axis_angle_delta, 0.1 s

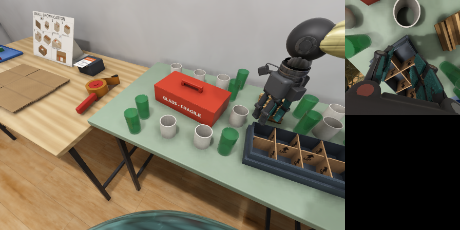R 570 -175 127, 0 0 -100, 52 -85 0, 46. Base. Camera 129 21 497, 69 19 -70, 26 -96 0

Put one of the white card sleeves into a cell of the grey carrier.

position: 1.3 1.1 -0.2; rotation: 0.01 -0.02 1.00 9.3; gripper: 6.0
base: 0.0 0.0 0.0
